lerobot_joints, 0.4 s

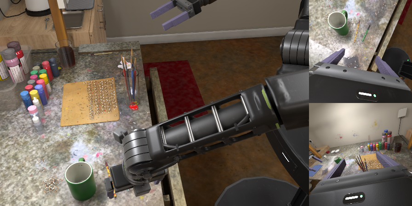R joints -44 -51 -68 122 -9 25 -60, 484 -442 336, 90 27 -34, 26 -96 -6, 110. L joints -7 42 -9 80 9 54 98, 623 120 150, 10 -36 -93, -97 -23 -1, 110. Torso joints 530. Camera 612 540 783, -8 -76 -65, -99 11 -1
{"right_j1.pos": -44.5, "right_j2.pos": -51.2, "right_j3.pos": -68.5, "right_j4.pos": 121.9, "right_j5.pos": -8.6, "right_j6.pos": 24.7, "right_j7.pos": -59.6, "right_grip.pos": 100, "left_j1.pos": -6.7, "left_j2.pos": 41.5, "left_j3.pos": -8.9, "left_j4.pos": 79.6, "left_j5.pos": 8.7, "left_j6.pos": 53.9, "left_j7.pos": 97.6, "left_grip.pos": 100, "t1.pos": 530.3}

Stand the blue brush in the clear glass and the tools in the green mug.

{"right_j1.pos": -44.5, "right_j2.pos": -51.3, "right_j3.pos": -68.5, "right_j4.pos": 121.9, "right_j5.pos": -8.6, "right_j6.pos": 24.8, "right_j7.pos": -59.7, "right_grip.pos": 100, "left_j1.pos": -4.7, "left_j2.pos": 49.7, "left_j3.pos": -2.0, "left_j4.pos": 73.3, "left_j5.pos": 4.1, "left_j6.pos": 52.1, "left_j7.pos": 103.2, "left_grip.pos": 100, "t1.pos": 530.8}
